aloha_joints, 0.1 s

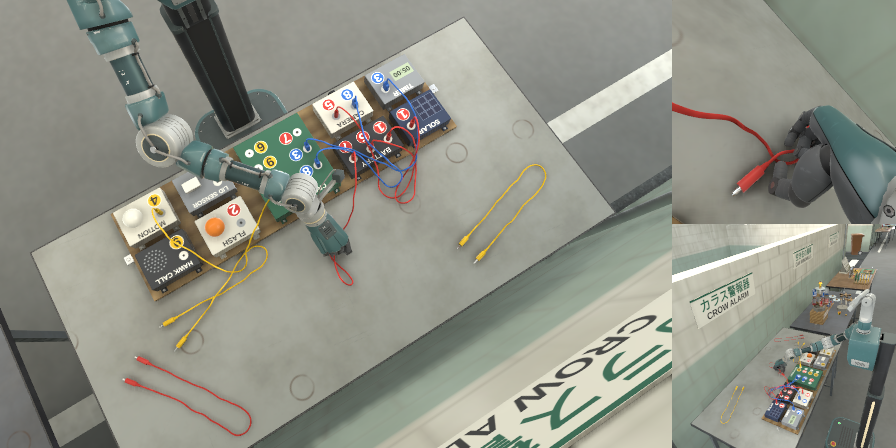R joints 47 11 -60 61 22 -54 40, 664 18 -5, 0 -1 -100, 98 18 0, 12, tips 18 28 106, 17 66 107, 7 43 74, -10 41 66, -22 40 58. Torso joints 791. Base. Camera 876 -108 1187, -20 12 -97, 52 86 0
[0.824, 0.190, -1.054, 1.071, 0.379, -0.941, 0.690, 0.12, 0.018, 0.028, 0.106, 0.017, 0.066, 0.107, 0.007, 0.043, 0.074, -0.010, 0.041, 0.066, -0.022, 0.040, 0.058, 0.791, 0.000, 0.000, 0.000]

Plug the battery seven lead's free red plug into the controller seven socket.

[0.837, 0.234, -1.053, 1.150, 0.465, -0.953, 0.588, 0.12, 0.017, 0.028, 0.106, 0.017, 0.066, 0.108, 0.007, 0.044, 0.074, -0.010, 0.041, 0.066, -0.021, 0.040, 0.059, 0.791, 0.000, 0.000, 0.000]
